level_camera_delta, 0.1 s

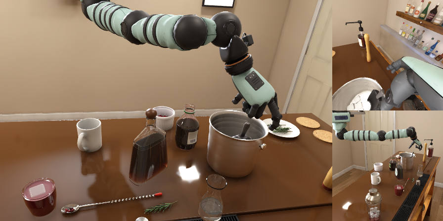R 253 288 572, 14 92 37, 69 18 -70, 96, tips 15 -12 123, 26 105 124, 5 106 125, -11 40 66, -27 37 60. Base. Camera 537, 3 46 89, 100 -6 0

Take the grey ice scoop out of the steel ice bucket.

R500512504506506500500t500500500r500500500l500500500
